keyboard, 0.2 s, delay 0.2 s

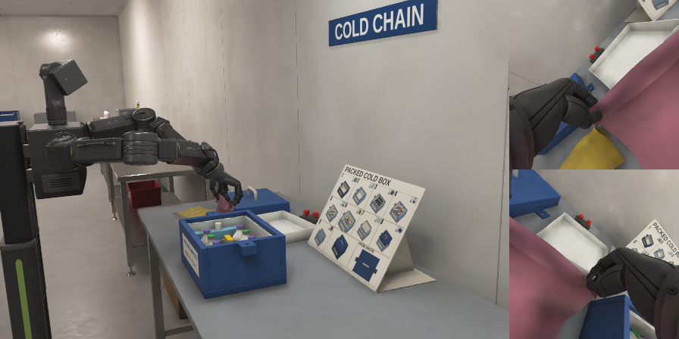R -97 415 1618, 0 100 0, 96 0 30, 0, tips 13 36 103, 18 48 105, 3 47 104, -10 43 103, -23 45 92. L -155 441 1806, 0 100 0, -95 0 -30, 0, tips 13 -35 103, 18 -47 105, 3 -48 104, -11 -43 102, -24 -45 92. Base. Camera 563, -1 18 98, 100 4 0

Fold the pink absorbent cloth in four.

R> a4 f17 s2 k3 j3 L> a3 f16 s2 k1 j3 x1
